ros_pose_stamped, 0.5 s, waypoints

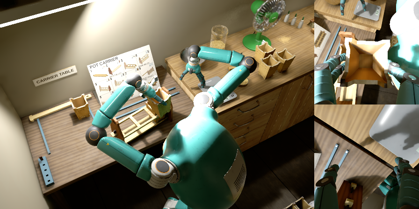R 263 -464 156, -2 0 -100, -100 -9 2, 126, tips 0 -76 146, 12 74 147, -12 74 147. L 300 -119 308, -24 -49 -84, -94 34 7, 83, tips 0 51 146, 12 -50 147, -12 -49 147. Base. Camera -251 759 1443, 35 -56 -75, -86 -51 -2
right_pose: {position: {x: 0.2627, y: -0.4636, z: 0.1563}, orientation: {x: 0.739, y: -0.674, z: -0.005, w: 0.006}}
right_gripper: {position: 0.1261}
right_thumb: {thumb_x: 0.0000, thumb_y: -0.0756, thumb_z: 0.1455}
right_index: {index_x: 0.0115, index_y: 0.0739, index_z: 0.1469}
right_middle: {middle_x: -0.0115, middle_y: 0.0740, middle_z: 0.1468}
left_pose: {position: {x: 0.2997, y: -0.1195, z: 0.3084}, orientation: {x: 0.558, y: -0.780, z: 0.133, w: 0.249}}
left_gripper: {position: 0.0833}
left_thumb: {thumb_x: 0.0000, thumb_y: 0.0506, thumb_z: 0.1456}
left_index: {index_x: 0.0115, index_y: -0.0503, index_z: 0.1466}
left_middle: {middle_x: -0.0115, middle_y: -0.0492, middle_z: 0.1468}
base: {forward: 0.0000, left: 0.0000, turn_left: 0.000}

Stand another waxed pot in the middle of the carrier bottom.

right_pose: {position: {x: 0.2628, y: -0.4638, z: 0.1568}, orientation: {x: 0.739, y: -0.674, z: -0.005, w: 0.006}}
right_thumb: {thumb_x: 0.0000, thumb_y: -0.0755, thumb_z: 0.1455}
right_index: {index_x: 0.0115, index_y: 0.0738, index_z: 0.1469}
right_middle: {middle_x: -0.0115, middle_y: 0.0734, middle_z: 0.1470}
left_pose: {position: {x: 0.3942, y: -0.0910, z: 0.2889}, orientation: {x: 0.543, y: -0.804, z: 0.124, w: 0.208}}
left_gripper: {position: 0.0685}
left_thumb: {thumb_x: 0.0000, thumb_y: 0.0330, thumb_z: 0.1446}
left_index: {index_x: 0.0115, index_y: -0.0352, index_z: 0.1465}
left_middle: {middle_x: -0.0115, middle_y: -0.0342, middle_z: 0.1467}
base: {forward: 0.0001, left: -0.0001, turn_left: 0.000}
